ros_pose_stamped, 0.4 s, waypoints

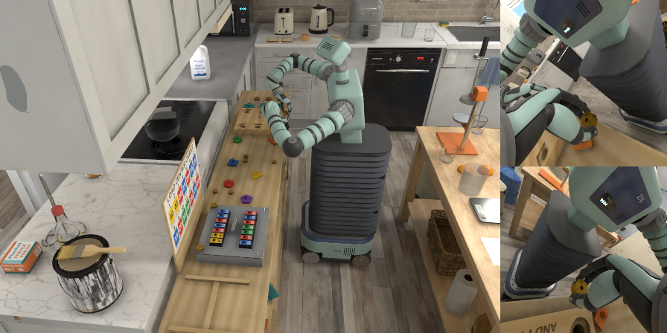R 350 -126 949, 0 0 -100, -76 65 0, 20, tips 13 22 104, 20 55 105, 5 56 105. L 350 117 950, 0 1 -100, 50 87 0, 20, tips 13 -23 104, 20 -57 104, 5 -55 105. Base. Camera 256 1884 2012, 13 -80 -58, -99 -13 -4
right_pose: {position: {x: 0.3500, y: -0.1258, z: 0.9490}, orientation: {x: -0.420, y: 0.907, z: 0.002, w: 0.001}}
right_gripper: {position: 0.0203}
right_thumb: {thumb_x: 0.0126, thumb_y: 0.0224, thumb_z: 0.1042}
right_index: {index_x: 0.0200, index_y: 0.0549, index_z: 0.1046}
right_middle: {middle_x: 0.0045, middle_y: 0.0556, middle_z: 0.1051}
left_pose: {position: {x: 0.3501, y: 0.1166, z: 0.9503}, orientation: {x: -0.259, y: -0.966, z: -0.002, w: 0.001}}
left_gripper: {position: 0.0204}
left_thumb: {thumb_x: 0.0126, thumb_y: -0.0229, thumb_z: 0.1040}
left_index: {index_x: 0.0200, index_y: -0.0566, index_z: 0.1043}
left_middle: {middle_x: 0.0051, middle_y: -0.0553, middle_z: 0.1048}
base: {forward: 0.0000, left: 0.0000, turn_left: 0.000}

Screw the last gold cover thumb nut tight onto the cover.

right_pose: {position: {x: 0.3502, y: -0.1235, z: 0.9494}, orientation: {x: -0.420, y: 0.907, z: 0.001, w: 0.001}}
right_gripper: {position: 0.0058}
right_thumb: {thumb_x: 0.0132, thumb_y: 0.0394, thumb_z: 0.0992}
right_index: {index_x: 0.0190, index_y: 0.0482, index_z: 0.1028}
right_middle: {middle_x: 0.0049, middle_y: 0.0463, middle_z: 0.1017}
left_pose: {position: {x: 0.3503, y: 0.1189, z: 0.9500}, orientation: {x: -0.259, y: -0.966, z: -0.001, w: 0.001}}
left_gripper: {position: 0.0054}
left_thumb: {thumb_x: 0.0140, thumb_y: -0.0387, thumb_z: 0.0991}
left_index: {index_x: 0.0189, index_y: -0.0492, index_z: 0.1023}
left_middle: {middle_x: 0.0047, middle_y: -0.0470, middle_z: 0.1013}
base: {forward: 0.0030, left: 0.0455, turn_left: 0.000}
